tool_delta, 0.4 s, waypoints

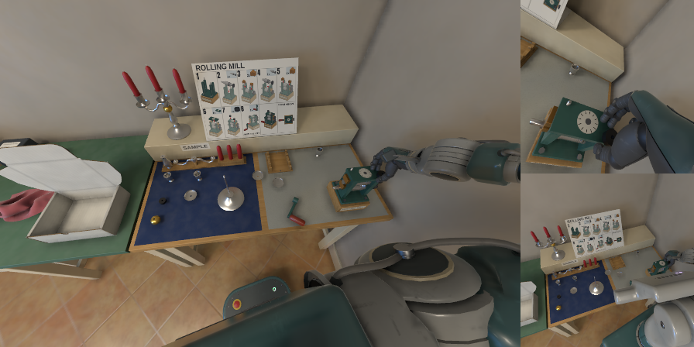R 384 465 329, 0 100 0, 15 0 99, 33, tips 15 23 124, 23 71 126, 6 71 126, -10 40 66, -21 39 59. Camera 665, 0 82 58, 100 0 0

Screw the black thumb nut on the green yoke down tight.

R486500498499500500501t501501500i500500500m500499500r500500500l500500500
